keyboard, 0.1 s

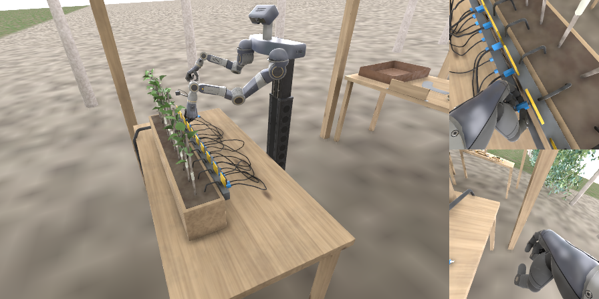R -307 633 2056, 1 96 -29, -100 0 -5, 16, tips 17 25 106, 17 69 107, 7 44 74, -10 40 66, -21 39 60. L -297 704 1447, -48 81 34, -28 -51 81, 0, tips 16 -38 104, 18 -61 107, 7 -45 63, -10 -43 56, -21 -42 51. Base. Camera 854, -3 55 84, 100 5 0

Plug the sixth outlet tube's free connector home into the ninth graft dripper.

L> d1 f1 w1 thumb -2 11 7 index -3 -14 10
